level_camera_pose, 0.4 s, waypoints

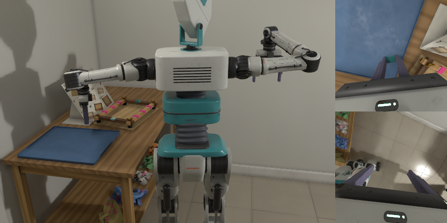R 536 546 1788, 0 100 0, 100 0 -2, 128. L -491 763 1776, -1 100 1, -20 -1 98, 33. Base. Camera 1623, -1 38 93, 100 3 0
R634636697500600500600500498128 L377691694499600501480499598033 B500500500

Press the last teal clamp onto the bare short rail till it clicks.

R634637697 L403688720499600501529499596024
